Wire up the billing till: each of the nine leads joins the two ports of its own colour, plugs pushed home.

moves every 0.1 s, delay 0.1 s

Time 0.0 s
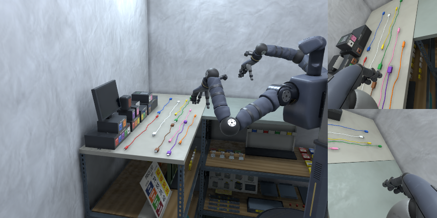C516 R638585734500600500456500590096t515488623i521606624m504606625r487607622l472604602e725552738 L557613662500600500544500410096t515512623i521394624m504394625r487393622l472396602e581619584

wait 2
L500499502500500501500
L499497506501501503500
L498495510502501504500
L497493513503501506500
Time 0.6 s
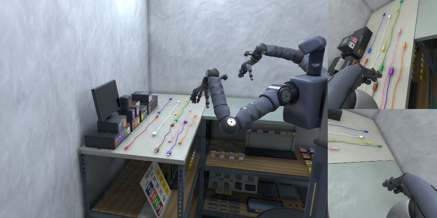C516 R638586734500600500456500590096t515488623i521606624m504606625r487607622l472604602e724552738 L557612664497600501544502410096t515512623i521394624m504394625r487393622l472396602e581618584

L497492517503502507500
L497491520504503509500
L497489523505504511500
L497487525505504512500
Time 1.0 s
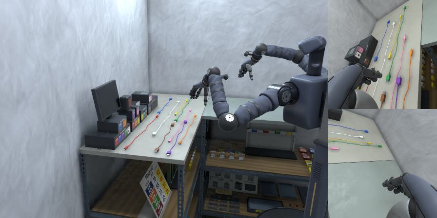C516 R638586734500600500456500590096t515488623i521606624m504606625r487607622l472604602e724552738 L555608672485599507539512409096t515512623i521394624m504394625r487393622l472396602e579614585

L498485527506505513500
L500484530507507514500
L502483531507508516500
L505483531507509517500
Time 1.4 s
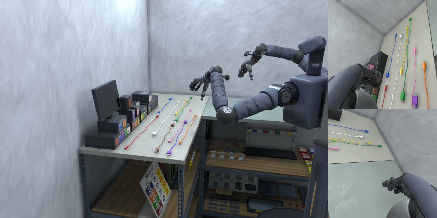C516 R638586734500600500456500590096t515488623i521606624m504606625r487607622l472604602e724552738 L553600687463591519525529407096t515512623i521394624m504394625r487393622l472396602e575603586

L508483531507511517500
L511483531507512518500
L514485530507514519500
L518488527506516519500
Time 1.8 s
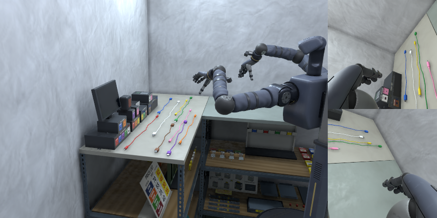C516 R638586734500600500456500590096t515488623i521606624m504606625r487607622l472604602e724552738 L556593699447578533502540408096t515512623i521394624m504394625r487393622l472396602e574592586

L521491524505518518500e501474498
L524494520504520518500e504469497
L525492515504521521500e505473495
L523485511506523528500e506480494
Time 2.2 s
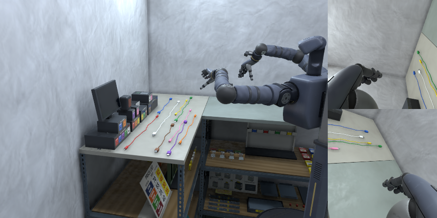C516 R638586734500600500456500590096t515488623i521606624m504606625r487607622l472604602e724552738 L567588711439555557459540418096t515512623i521394624m504394625r487393622l472396602e575576585

L520475507508524537500
L522471502510525543500
L526473497510525546500
L529479492510525547500
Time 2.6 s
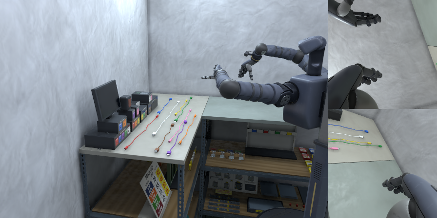C516 R638586734500600500456500590096t515488623i521606624m504606625r487607622l472604602e724552738 L575576713443513581420514441096t515512623i521394624m504394625r487393622l472396602e577572582

L532486487510525549500
L532491482512523553500
L527494480513519556500
L523497481514515557500
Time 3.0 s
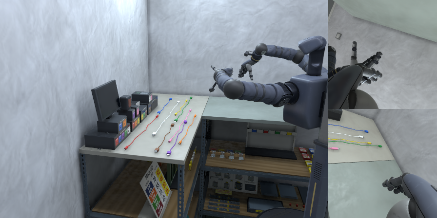C516 R638586734500600500456500590096t515488623i521606624m504606625r487607622l472604602e724552738 L592568706491464593422444470096t515512623i521394624m504394625r487393622l472396602e582571575

L520502482514513556500e505509489
L518508482513513554500e504513490
L514513483512513553500e504511491
L510518483511513551500e504510492
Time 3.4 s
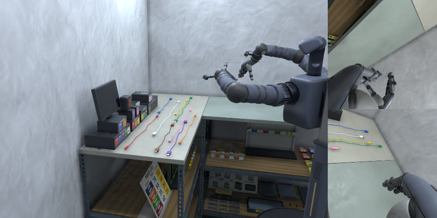C516 R638586734500600500456500590096t515488623i521606624m504606625r487607622l472604602e724552738 L602572697544461581482408465096t515512623i521394624m504394625r487393622l472396602e584575570

L507521484509513549500e503511494
L503523485507513547500e503510493
L499525486505513545500e502511495
L494525487503512543500e501512497
